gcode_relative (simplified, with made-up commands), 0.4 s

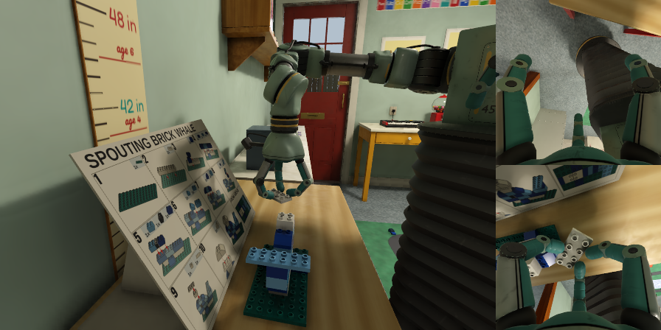R 487 -242 104, 0 0 -100, -99 -12 0, 30, tips 0 -31 133, 15 12 130, -15 12 130. L 345 114 325, 0 0 -100, 10 -100 0, 142, tips 0 82 147, 71 -41 147, -71 -41 147. Base. Camera 806 230 334, -43 -86 -27, -90 44 0

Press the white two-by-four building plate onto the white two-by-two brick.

T1 G91 G1 X27.7 Y64.5 Z12.9 A0.2 B0.3 C-30.0 S15.3
